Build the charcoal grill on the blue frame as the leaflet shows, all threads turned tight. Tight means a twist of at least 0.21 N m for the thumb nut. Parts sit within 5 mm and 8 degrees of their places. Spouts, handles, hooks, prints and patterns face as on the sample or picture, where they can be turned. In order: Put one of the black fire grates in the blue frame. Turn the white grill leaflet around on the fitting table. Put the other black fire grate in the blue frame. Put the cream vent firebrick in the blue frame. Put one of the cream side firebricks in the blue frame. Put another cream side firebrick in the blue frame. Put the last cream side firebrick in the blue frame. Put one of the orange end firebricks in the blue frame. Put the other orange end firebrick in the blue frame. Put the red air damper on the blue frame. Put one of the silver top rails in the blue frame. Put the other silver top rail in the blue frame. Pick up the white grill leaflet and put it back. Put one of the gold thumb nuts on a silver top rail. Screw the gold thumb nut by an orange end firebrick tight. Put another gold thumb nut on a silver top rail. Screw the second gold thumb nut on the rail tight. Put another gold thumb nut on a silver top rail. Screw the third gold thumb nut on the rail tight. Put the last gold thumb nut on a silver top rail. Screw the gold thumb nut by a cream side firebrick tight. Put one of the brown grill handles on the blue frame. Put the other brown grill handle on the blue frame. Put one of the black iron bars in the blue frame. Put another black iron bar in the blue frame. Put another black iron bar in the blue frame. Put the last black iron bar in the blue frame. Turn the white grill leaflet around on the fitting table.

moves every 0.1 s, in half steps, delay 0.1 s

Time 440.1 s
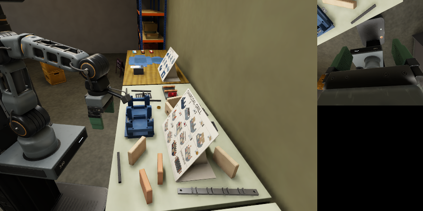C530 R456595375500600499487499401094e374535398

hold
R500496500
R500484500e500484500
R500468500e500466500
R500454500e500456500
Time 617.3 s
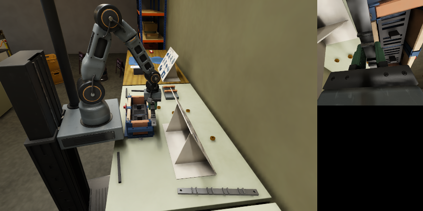C530 R499634460500600499400500493024e454514440

E598500
E625500
E640500
E642500
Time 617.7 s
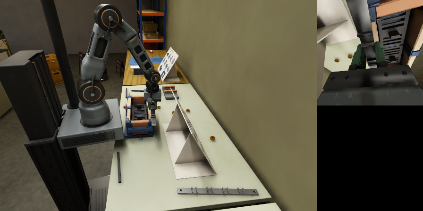C530 R499634460500600499400500493024e454514440

E630500
E606500
E571500
hold
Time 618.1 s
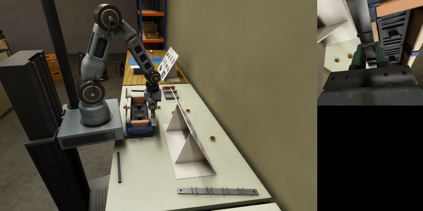C530 R499634460500600499400500493024e454514440

hold
hold
hold
hold
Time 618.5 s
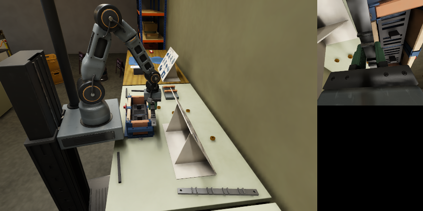C530 R499634460500600499400500493024e454514440

hold
R500494500
R499484504
R497474510
R494470523500498500500
R489472540
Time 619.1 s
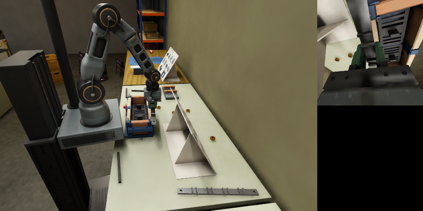C530 R499631461500600499400500493024e452513439

R485486562500496500500
R481500576500496500500
R480514573500496500500
R484520564500496500500
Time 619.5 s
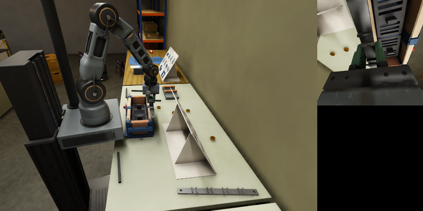C530 R496629473500600499400500491024e450513443

R487522546
R494520529
R496516515502498501500
R498514508
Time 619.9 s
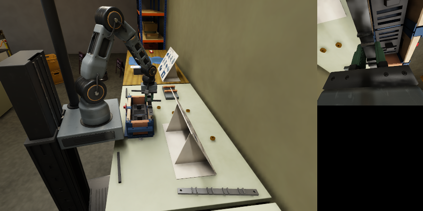C530 R493634484500600498401500489024e453516450

hold
hold
hold
hold
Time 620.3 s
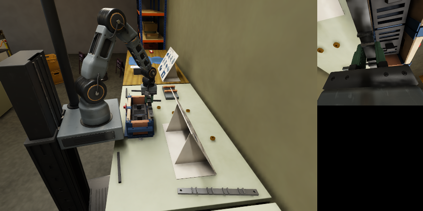C530 R493637485500600499401500488024e455518452

hold
R500502500
R500506500
R500508500498500499500
R500506500
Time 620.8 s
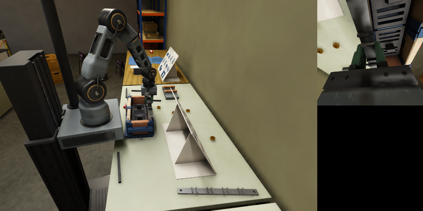C530 R493638485500600499401500488024e456518452

R500506500
R500508500
R500508500
R498506499
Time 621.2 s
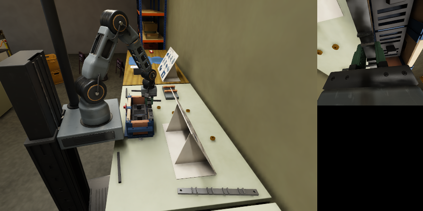C530 R493641485500600498401500488024e457519454

R499506498
R499508498
R500508500
R500506500
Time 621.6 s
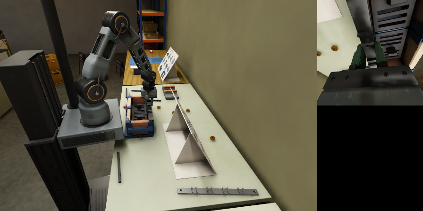C530 R492643485500600499401500488024e458520455

R500506500
R501506498
R500502500
R500498500
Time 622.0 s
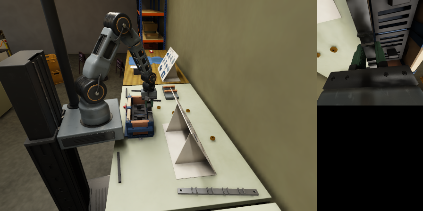C530 R493645485500600499401500488024e460522456

hold
hold
R501502498500500500512
hold
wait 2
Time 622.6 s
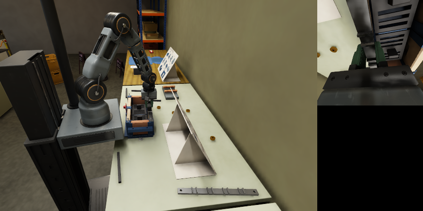C530 R493645485500600499401500488024e460522456

hold
hold
hold
hold
R500484500
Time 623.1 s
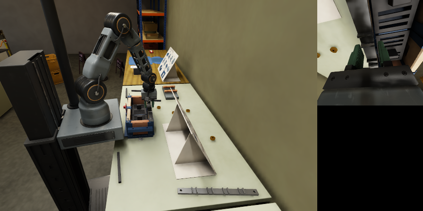C530 R493645485500600499401500488036e460522456

R500464500500500500510
R498438499
R498418499
R500400500
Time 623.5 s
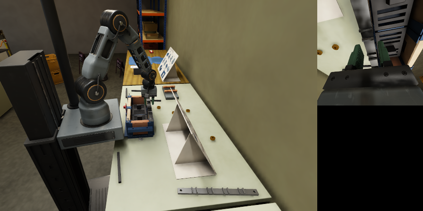C530 R493638485500600499401500488036e456518453

R502392499
R507396490501504498500
R513408475499510496500
R526430451500520494500
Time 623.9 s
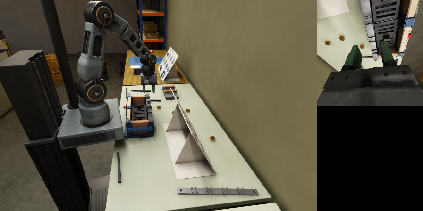C530 R493619485501600499401501488046e443511441

R538450430500528492500
R547470413501532490500
R551484406501534488500
R552492402502536486500
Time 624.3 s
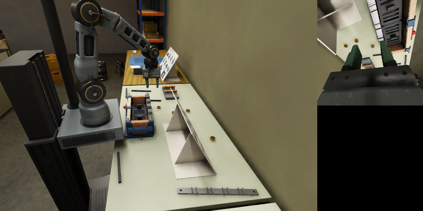C530 R500604471507600499401507507046e436509432

R553494400504538487500
R553496399504538487500
R555496399506538485500
R555494401506536485500
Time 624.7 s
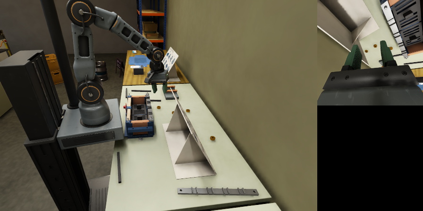C530 R511602449516599499407515534046e433509429

R553494400506536485500
R553496400508536486500
R553496400508536486500
R555494401508536486500
